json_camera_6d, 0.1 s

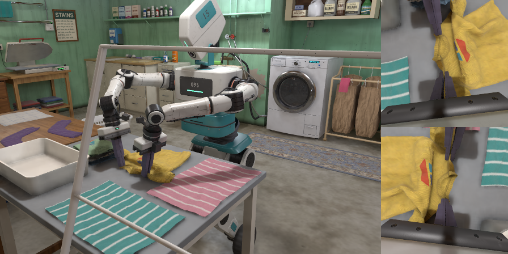R -293 154 1312, 18 97 15, -66 23 -72, 0. L -177 181 1220, -19 87 45, 64 -24 73, 5. Base. Camera 553, -1 -95 -30
{"right": {"position": [-0.293, 0.154, 1.312], "rotation": [0.730, -0.028, -0.682, -0.660, 0.230, -0.715], "gripper": 0.000}, "left": {"position": [-0.177, 0.181, 1.220], "rotation": [-0.744, -0.428, 0.512, 0.640, -0.239, 0.730], "gripper": 0.005}, "base": [0.000, 0.000, 0.000]}

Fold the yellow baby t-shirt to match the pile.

{"right": {"position": [-0.296, 0.160, 1.306], "rotation": [0.750, -0.026, -0.661, -0.642, 0.212, -0.736], "gripper": 0.004}, "left": {"position": [-0.180, 0.187, 1.214], "rotation": [-0.746, -0.423, 0.515, 0.640, -0.238, 0.731], "gripper": 0.007}, "base": [0.000, 0.000, 0.000]}
